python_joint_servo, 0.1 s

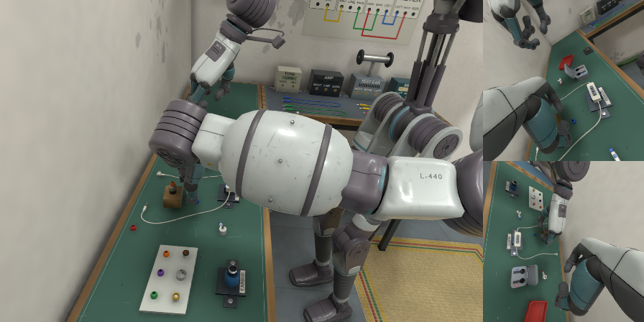R joints 101 31 -116 120 -132 71 -118, 550 -39 184, -1 -39 -92, 83 51 -23, 13, tips 24 35 133, 26 82 135, 8 55 93. L joints 42 35 -43 87 81 -73 -65, 617 133 39, 0 -3 -100, 4 100 -3, 11, tips 24 -36 134, 26 -80 135, 9 -54 93. Torso joints 562. Camera 668 675 489, -25 -80 -55, -97 24 9
right.servo_j([1.764, 0.543, -2.033, 2.091, -2.307, 1.238, -2.060])
right.gripper.move(0.013)
right.move_thumb(0.024, 0.035, 0.133)
right.move_index(0.026, 0.082, 0.135)
right.move_middle(0.008, 0.055, 0.093)
left.servo_j([0.726, 0.614, -0.759, 1.516, 1.418, -1.273, -1.133])
left.gripper.move(0.011)
left.move_thumb(0.024, -0.036, 0.134)
left.move_index(0.026, -0.080, 0.135)
left.move_middle(0.009, -0.054, 0.093)
torso.move(0.562)

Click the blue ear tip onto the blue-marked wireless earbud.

right.move_index(0.026, 0.083, 0.135)
right.move_middle(0.008, 0.054, 0.092)
left.servo_j([0.718, 0.610, -0.762, 1.503, 1.412, -1.263, -1.143])
left.gripper.move(0.010)
